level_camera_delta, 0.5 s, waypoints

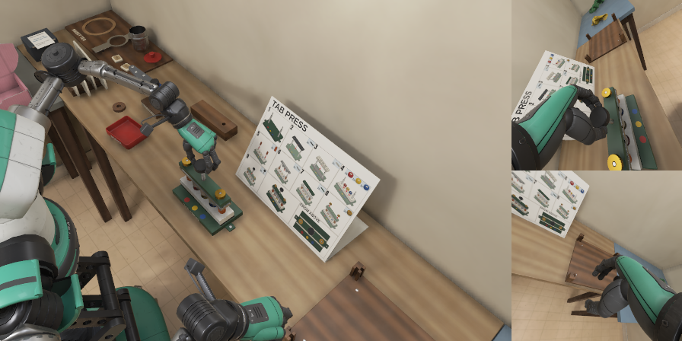R 12 806 278, 1 100 0, 91 -1 41, 50, tips 15 14 124, 24 79 126, 7 79 126, -10 40 66, -21 39 59. L -150 873 755, 0 100 1, -86 -1 51, 37, tips 15 -21 124, 24 -72 125, 7 -73 125, -10 -42 56, -22 -42 51. Base. Camera 1064, 0 77 64, 100 0 0

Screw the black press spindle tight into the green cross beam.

R500501500500500500501t500500500i500500500m500500500r500500500l500500500 L500500500500623500485t501483496i499509498m500509497r500500500l501500500 B500500500
